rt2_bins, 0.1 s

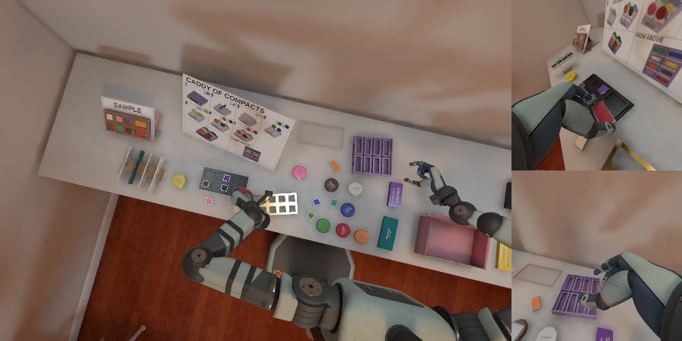R 507 -93 236, 10 66 -75, 99 -16 -1, 28, tips 13 11 104, 13 68 105, 5 36 63, -8 34 55. L 328 454 62, 36 -6 -93, -14 -99 1, 27, tips 13 -12 105, 11 -66 105, 5 -38 53, -9 -36 47. Base. Camera 278 388 1239, 12 3 -99, 22 -98 -1

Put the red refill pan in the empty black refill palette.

0 128 128 128 128 128 128 165 128 128 128 128 128 128 128 128 128 128 128 128 129 136 123 129 133 135 214 128 128 128 128 128 128 128 128 128 128 128 128 128 128 128
